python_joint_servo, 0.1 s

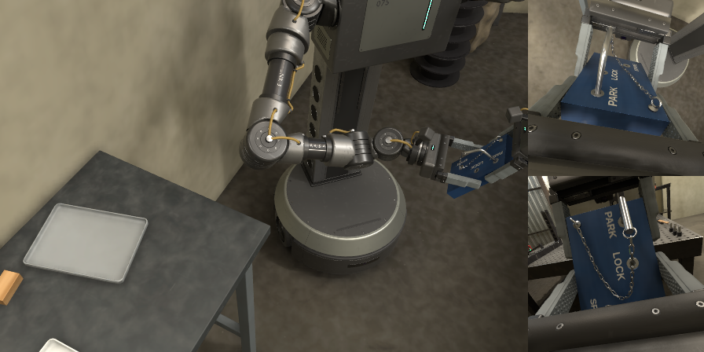R joints 65 34 -98 118 26 -26 -122, 550 16 164, 60 80 1, 80 -60 -1, 100. L joints 113 8 -115 70 -61 53 -146, 566 38 197, -28 -36 -89, -80 60 1, 100. Torso joints 702. Camera 1132 -673 1047, -61 18 -77, 29 96 0
right.servo_j([1.142, 0.598, -1.718, 2.062, 0.460, -0.447, -2.125])
right.gripper.move(0.100)
left.servo_j([1.980, 0.138, -2.008, 1.219, -1.071, 0.928, -2.545])
left.gripper.move(0.100)
torso.move(0.702)

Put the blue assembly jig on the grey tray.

right.servo_j([1.141, 0.597, -1.718, 2.065, 0.461, -0.449, -2.127])
right.gripper.move(0.090)
left.servo_j([1.983, 0.143, -2.004, 1.221, -1.071, 0.935, -2.546])
left.gripper.move(0.090)
